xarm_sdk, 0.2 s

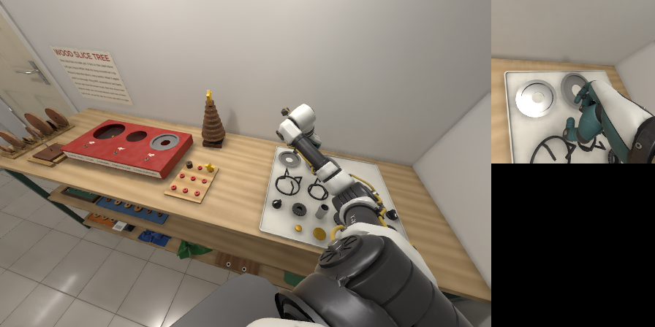R 401 -611 124, 1 9 -100, -9 -99 -9, 20, tips 17 23 106, 17 71 108, 6 43 74, -10 40 66, -22 39 59. Base. Head -36 41. Camera 88 -57 611, 57 -43 -70, -58 -81 3
arm.set_servo_cartesian([400.9, -610.6, 124.0, -174.9, -0.2, -5.0])
arm.set_gripper_position(175)
arm.move_thumb(16.7, 22.6, 106.3)
arm.move_index(16.7, 71.3, 107.9)
arm.move_middle(6.4, 43.5, 74.0)
arm.move_ring(-10.0, 39.8, 65.9)
arm.move_little(-21.7, 39.4, 59.3)
base.move(0.0, 0.0, 0.0)
head.move(-35.5, 41.4)

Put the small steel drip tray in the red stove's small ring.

arm.set_servo_cartesian([400.5, -610.4, 124.3, -174.9, -0.2, -5.0])
arm.set_gripper_position(173)
arm.move_thumb(16.7, 23.3, 106.3)
arm.move_index(16.4, 71.4, 107.9)
arm.move_middle(6.4, 43.5, 74.1)
arm.move_ring(-10.0, 39.9, 65.7)
arm.move_little(-21.6, 39.4, 59.3)
base.move(-5.6, -4.2, -0.5)
